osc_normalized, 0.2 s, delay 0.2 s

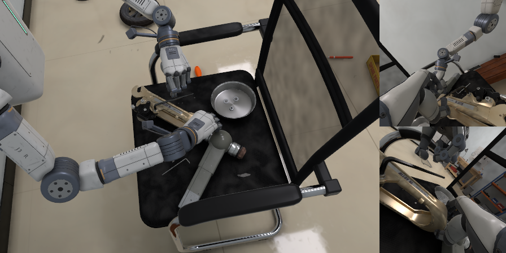R 500 -161 487, 20 17 -97, 69 67 26, 35, tips 14 21 124, 20 73 125, 4 69 126, -12 65 121, -27 68 109. L 429 -75 584, -10 -46 -88, -13 88 -45, 10, tips 17 -29 106, 18 -64 108, 6 -43 74, -10 -40 66, -21 -39 60. Camera 426 -604 1312, 4 49 -87, 98 -20 -7

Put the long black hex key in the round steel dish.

[0.000, 0.000, 0.000, 0.000, 0.000, 0.000, 0.58, 0.000, 0.000, 0.000, 0.000, 0.000, 0.000, 0.000, 0.000, 0.000, 0.000, 0.000, 0.000, 0.000, 0.000, 0.000, -0.009, -0.024, -0.049, 0.008, -0.013, 0.012, 0.79, 0.000, 0.000, 0.000, 0.000, 0.000, 0.000, 0.000, 0.000, 0.000, 0.000, 0.000, 0.000, 0.000, 0.000, 0.000]
